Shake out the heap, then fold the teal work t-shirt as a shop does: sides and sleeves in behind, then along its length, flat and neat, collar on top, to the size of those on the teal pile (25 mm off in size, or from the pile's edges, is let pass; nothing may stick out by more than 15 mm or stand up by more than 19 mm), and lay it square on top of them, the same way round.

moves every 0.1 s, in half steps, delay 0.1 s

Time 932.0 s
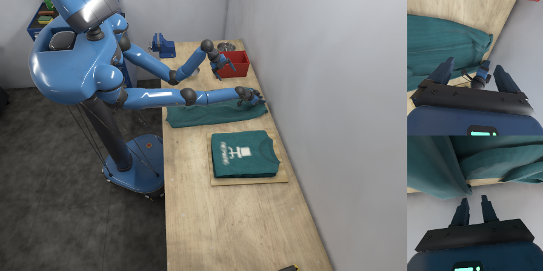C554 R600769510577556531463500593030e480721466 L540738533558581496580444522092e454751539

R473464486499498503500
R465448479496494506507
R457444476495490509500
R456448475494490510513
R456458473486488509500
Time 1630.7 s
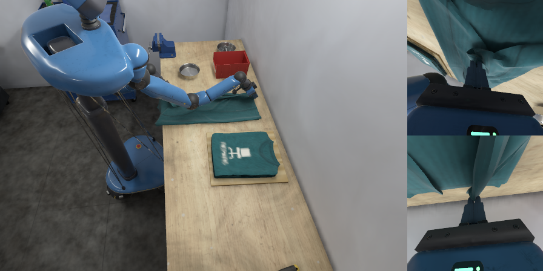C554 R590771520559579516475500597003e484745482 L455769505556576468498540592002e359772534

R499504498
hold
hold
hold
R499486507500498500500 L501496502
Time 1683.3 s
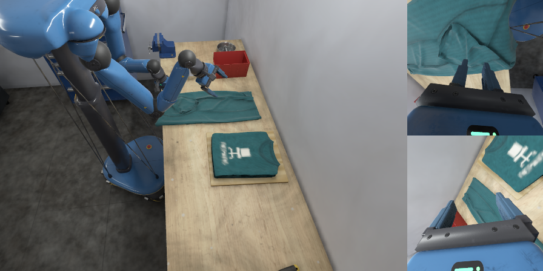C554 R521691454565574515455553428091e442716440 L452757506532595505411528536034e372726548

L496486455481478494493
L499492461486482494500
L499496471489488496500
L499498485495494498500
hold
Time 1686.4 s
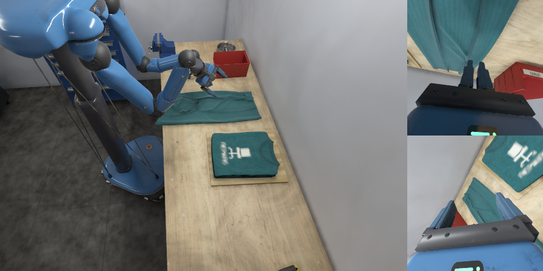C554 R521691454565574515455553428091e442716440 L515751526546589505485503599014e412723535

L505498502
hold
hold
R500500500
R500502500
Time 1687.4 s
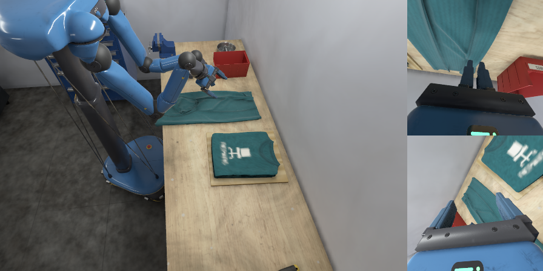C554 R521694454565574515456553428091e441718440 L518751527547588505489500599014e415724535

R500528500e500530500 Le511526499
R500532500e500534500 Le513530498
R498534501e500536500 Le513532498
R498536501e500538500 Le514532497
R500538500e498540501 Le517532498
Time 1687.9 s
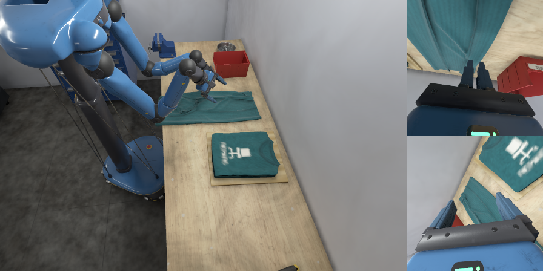C554 R521702454565574515456553428091e441727440 L518751527547588505489500599014e418731535

R499542498e497542499 Le517532498
R499542498e496542500 Le517532498
R500542500e496542500 Le519532498
R500542500e496542500 Le519530498
R500542500e496542500 Le519530498
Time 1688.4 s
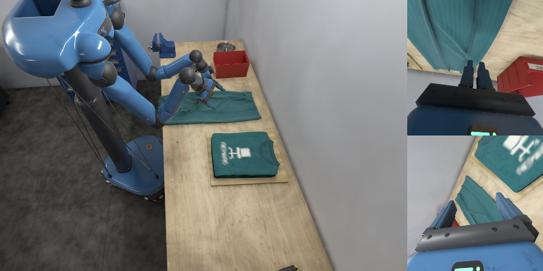C554 R521714454566574515456553428091e441738440 L518751527547588505489500599014e422740534

R500540500e498540501 Le519530498
R500538500e500540500 Le521528497
R500536500e501538502 Le521528497
R500532500e503538501 L500500500e521528497
R498530501e505536502 Le521528497
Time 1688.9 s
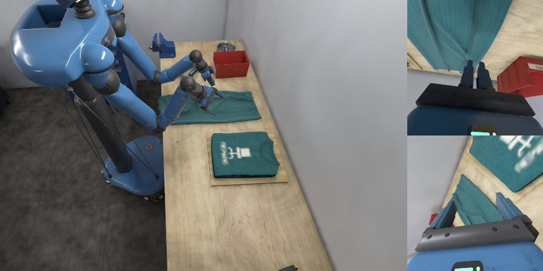C554 R521725454565574515455553428091e440749440 L518751527547588505489500599014e428748533

R498526501e505532502 Le519524498
R500522500e503526501 L500500500e514518497
R500518500e500520500 Le511512499
R499514498e498514501
R497508499e498510501
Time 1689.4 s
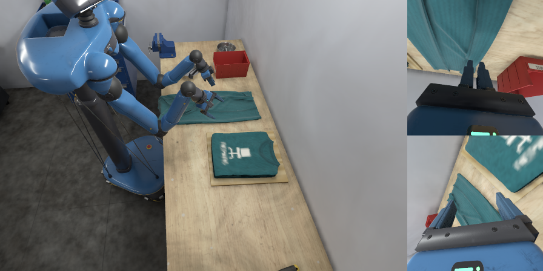C554 R521732454565574515456553428091e442757440 L518751527547588505489500599014e432754532

R498504501
hold
hold
L516504506498502496500
L536508509499504494500
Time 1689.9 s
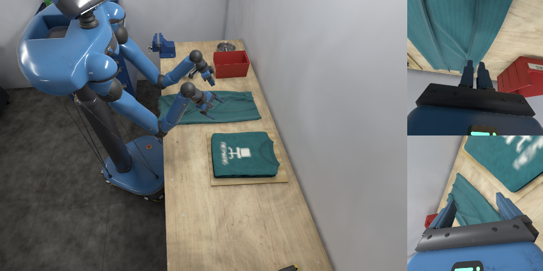C554 R521733454565574515455553428091e441758440 L518751527547588505489500599014e433754532

L556512515501506493500
L571514519502508490500
L577516520500508487500
L576518519500508487500
L574520520500508487500
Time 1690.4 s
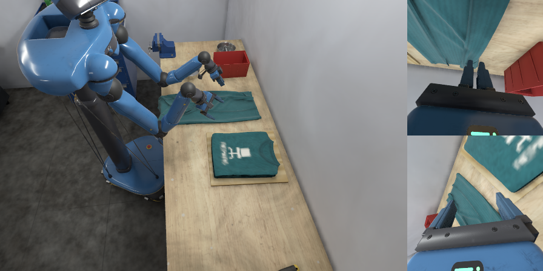C554 R521733454565574515455553428091e441758440 L536755531555584502495501600014e437752535

L575520517500508487500
L574522520500508487500
L575524517500506487500
L575528517500506487500
L570526517499506485500
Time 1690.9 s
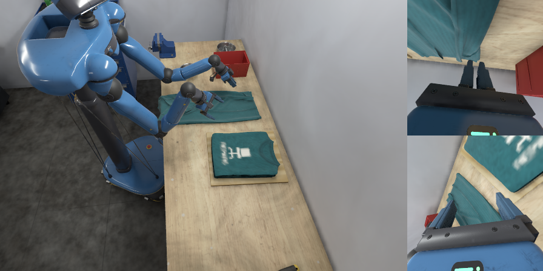C554 R521733454565574515455553428091e441758440 L557762536564577498502500600014e444746538

L557522512498506487500
L539516508500504491500
L520508504
hold
hold
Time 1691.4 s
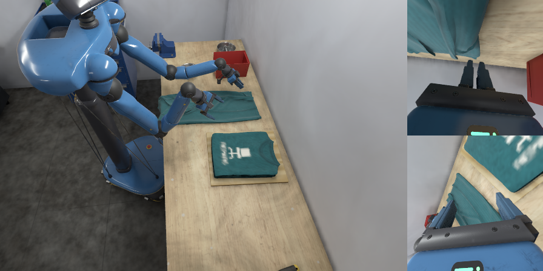C554 R521733455565574515455553428091e441758440 L568766539569572496506500600014e449741541

hold
L512500497497500499500
L523504493
L533508490495498498500
L538514486494496496500
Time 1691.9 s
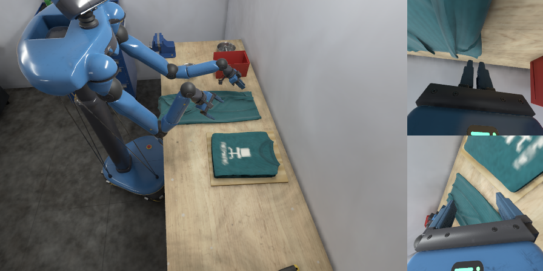C554 R521733455565574515455553428091e441758440 L571767538570571495505502600014e451739540

L536518487494496496500
L531524490494496496500
L523530493
L515534495497500499500
L507530496
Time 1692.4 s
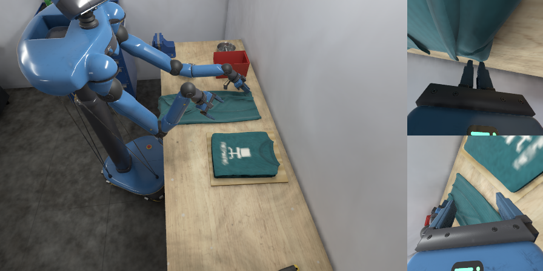C554 R521733454565574515455553428091e441758440 L580774535572569494502507600014e458731539

L502522499
L500512500
hold
hold
hold
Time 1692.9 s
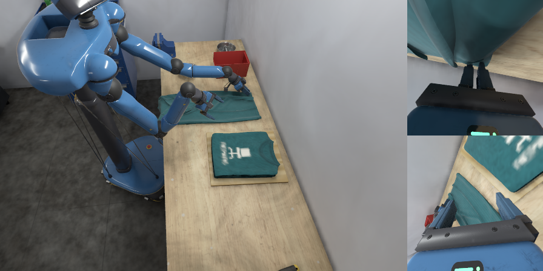C554 R521733454565574515456553428091e441758440 L581777535572569493503507600014e459729539

L500504500500500500509
hold
hold
hold
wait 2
L498504501501500502509
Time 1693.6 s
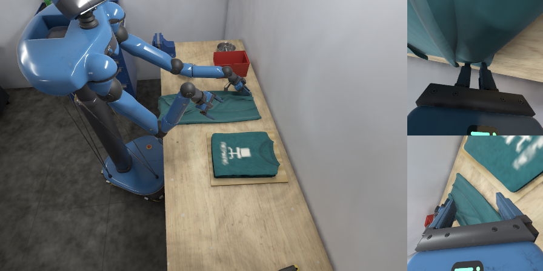C554 R521733454565574515456553428091e441758440 L581777535572569493503507600022e459729539

L498504496
L498504492500500500509
L499502489
L499504489499500503509
L499504489
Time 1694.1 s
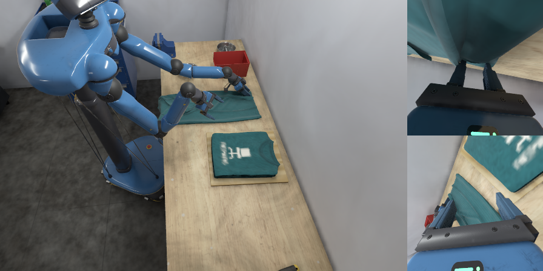C554 R521733454565574515456553428091e441758440 L581777533572569493503507600040e459729539

L499504489500500500509
L498502487500500500500
L497504490499500503509
L499504489
L500504491500500500509
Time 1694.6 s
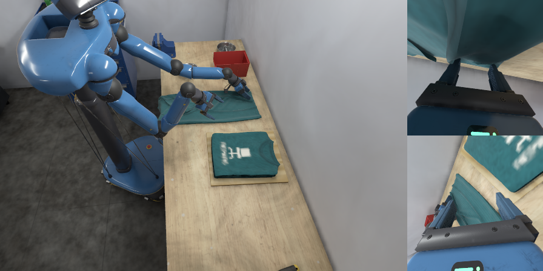C554 R521733454565574515456553428091e441758440 L581777530572569493503507600067e459729537

L499502489
L499502489498500501509
L498502487
L499504489500500500509
L499504489
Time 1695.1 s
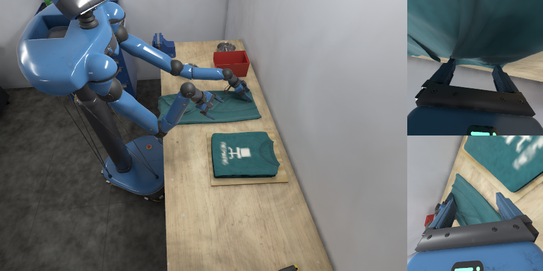C554 R521733454565574515456553428091e441758440 L581777528572569493503507600085e459729536

L499502489
L499502489
L499502489
hold
hold
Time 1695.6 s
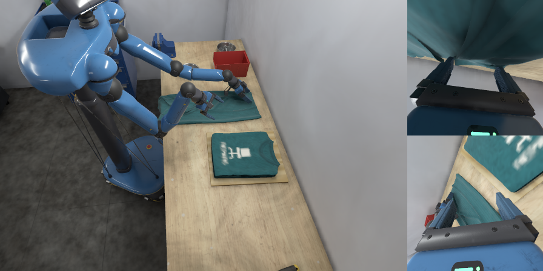C554 R521733455565574515456553428091e441758440 L581777525572569494503506600094e459729535

hold
hold
R507500501504506500500 L499500498
R515502504510512502497 L497496499
R523502506515520504500 L497492499
R529502510520526504500 L497490499
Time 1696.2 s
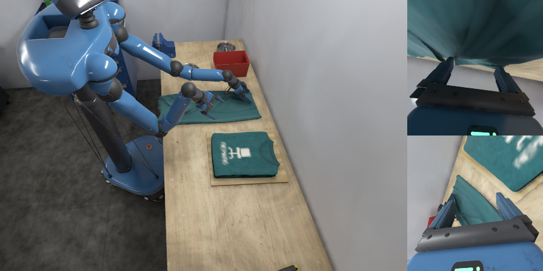C554 R523734455566574514452556432091e442758440 L580777525572569493503507600094e458729534

R530502512524526504500 L497486499
R528504513524526504492 L496486500
R528504513522526505500 L496484500
R528504513522526505497 L496484500
R530506512521528503500 L497484499
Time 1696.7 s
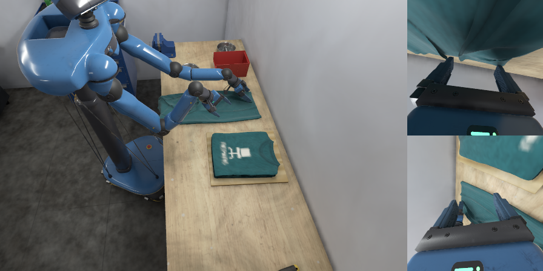C554 R532735458566574514434565462077e446755442 L579773524572569493503507600094e457731534

R530506512521528503496 L497486499500500500497
R529504515524526504500 L496486500501500502500
R528506515524526504497 L496484500
R528508515522526505500 L496482502502500504500
R528506515522528505497 L495482503502502504485
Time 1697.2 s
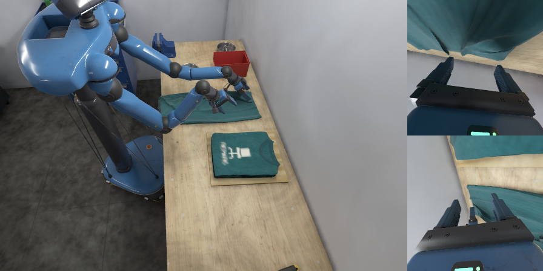C554 R539737462566574513426567492070e449753444 L579769524572570493503507600093e457732534

R528508515522528505500 L495482504502502504500
R527510518522526505496 L495484507503502505494
R528508520522526505500 L495480507504502505500
R528508520523526506497 L495480507504502503493
R527510518521526507500 L495482507504500503500
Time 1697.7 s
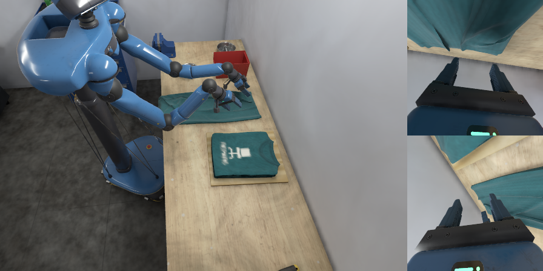C554 R548739467565575512426560529060e453749447 L577764526568573494504504600066e458731535

R527510518522526505497 L495482507503500505494
R528512520522528505500 L494482505503502505500
R528510520522528505497 L494482505502502504496
R528510520522526505500 L494484505502500504500
R528512520521526507500 L494484505502500504497
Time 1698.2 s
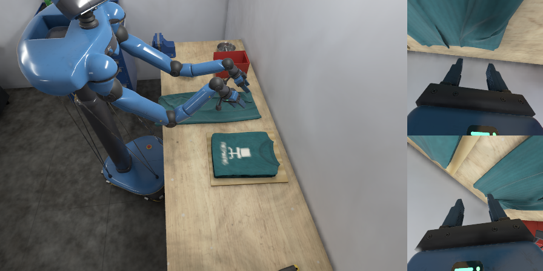C554 R556743473564576511434546559054e457745450 L575759528565575495505502600055e459729535

R528510520521526507500 L491484504502500504500
R528510520523526506495 L491486504501498506497
R528512522524526508500 L490486503
R530514521522526509497 L488486503500498504497
R530512521521526507500 L487488504500498504500
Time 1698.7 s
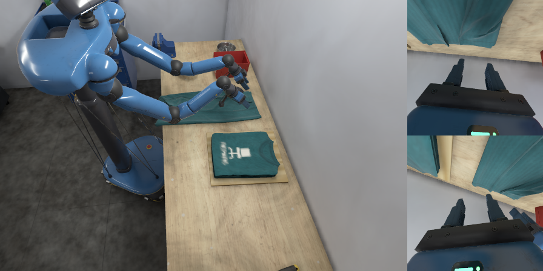C554 R563746478561578512448528580049e461741452 L573755529563578497504501600049e459729535

R530512521521526507497 L488486503500498504500
R528512522521526507500 L488488503500498504500
R528512520521524507500 L487486502500498504496
R523510515519520506500 L487490502
R516506510513514505500 L492494502501500502500
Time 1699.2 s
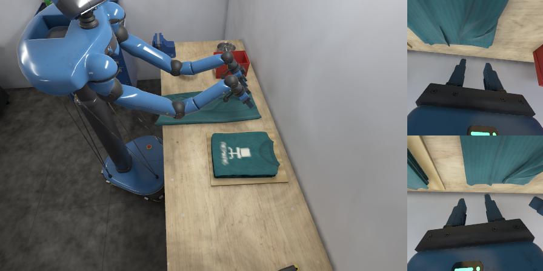C554 R572750484558581513468507595043e467733454 L570752530559580498502501600042e459729535

R507502505507508501500
L498498501501500502500
R500500500
hold
R500500500 L502500499
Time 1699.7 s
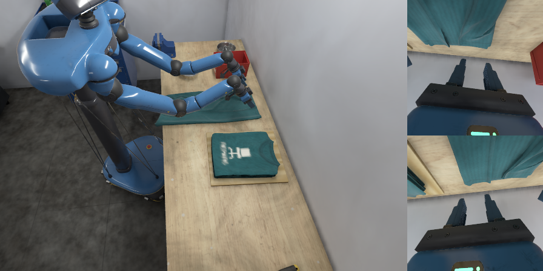C554 R574751485557581515475500597043e469731455 L569751530558581498502501600042e459729535

R506508504501496497500 L506508499499502498500
R513518505502492495497 L513516498499506494500
R523530506503490492500 L520528499499512489500
R529540510504486489500 L524538499499514489497
R530544512504484489500 L527544500498514487500
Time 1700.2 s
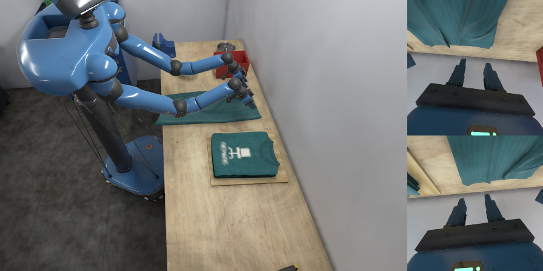C554 R577755486559579518470500596043e469731454 L572755530561579495507501600042e459729536

R529544510504484489500 L526544498498516487500
R528544511504484489500 L526544498498516487500
R526544512505486488500 L526542498498514487500
R525546510506486490500 L521544498499512489500
R521546507505488491500 L520544499497512490500
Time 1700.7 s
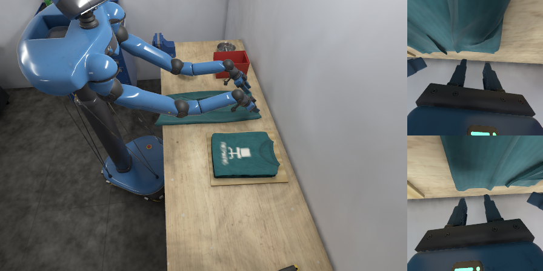C554 R585768489563572530457500590040e471729452 L579768529568572485521500598039e459728539

R515536504 L516538501
R507528501501498497500 L508528503
R503512501 L502512499
hold
R500498500500500500497
